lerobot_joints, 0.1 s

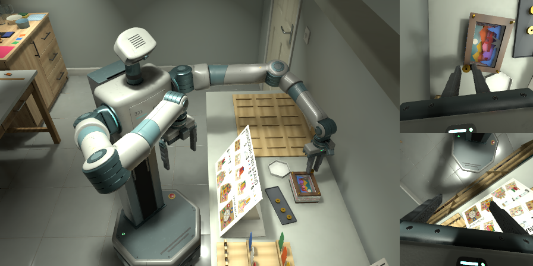R joints 113 22 -82 132 -64 88 -69, 359 -45 337, 0 0 -100, 0 100 0, 128. L joints 95 51 -114 72 100 -71 171, 681 482 82, 0 0 -100, -47 -88 0, 29. Torso joints 738. Base. Camera 1036 -586 1227, -54 52 -67, 71 71 -3
{"right_j1.pos": 112.9, "right_j2.pos": 22.2, "right_j3.pos": -82.3, "right_j4.pos": 131.9, "right_j5.pos": -63.5, "right_j6.pos": 87.7, "right_j7.pos": -69.4, "right_grip.pos": 100, "left_j1.pos": 95.0, "left_j2.pos": 51.2, "left_j3.pos": -114.3, "left_j4.pos": 72.3, "left_j5.pos": 99.6, "left_j6.pos": -71.5, "left_j7.pos": 170.6, "left_grip.pos": 23, "t1.pos": 737.7, "forward.pos": 0.0, "left.pos": 0.0, "turn_left.pos": 0.0}

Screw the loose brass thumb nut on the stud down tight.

{"right_j1.pos": 112.9, "right_j2.pos": 22.2, "right_j3.pos": -82.3, "right_j4.pos": 131.9, "right_j5.pos": -63.5, "right_j6.pos": 87.7, "right_j7.pos": -69.4, "right_grip.pos": 100, "left_j1.pos": 95.0, "left_j2.pos": 51.1, "left_j3.pos": -114.3, "left_j4.pos": 72.1, "left_j5.pos": 99.7, "left_j6.pos": -71.6, "left_j7.pos": 170.5, "left_grip.pos": 10, "t1.pos": 737.7, "forward.pos": 0.0, "left.pos": 0.0, "turn_left.pos": 0.0}
